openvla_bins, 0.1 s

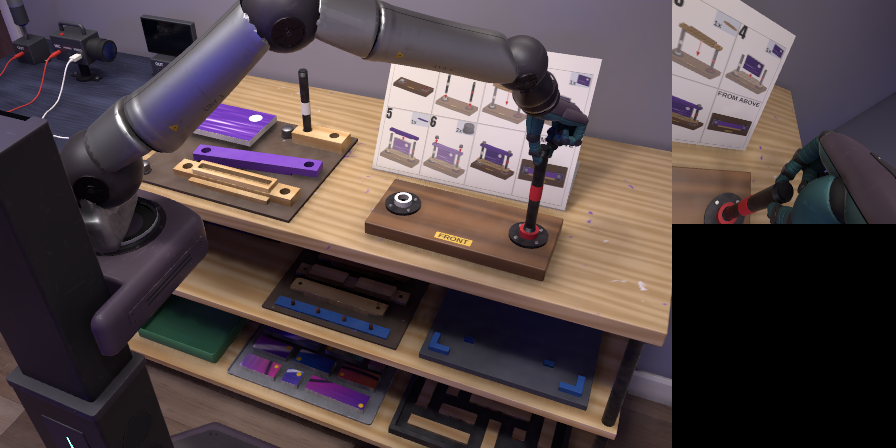R 352 -118 1125, 5 78 63, 81 -39 43, 7, tips 14 32 124, 17 62 125, 6 45 69, -10 42 62, -21 40 56. Base. Camera 847, -4 -78 -63

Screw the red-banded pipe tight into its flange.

128 128 128 128 128 128 28 129 126 128 128 130 128 128 128 128 128 128 128 128 128 128 128 128 128
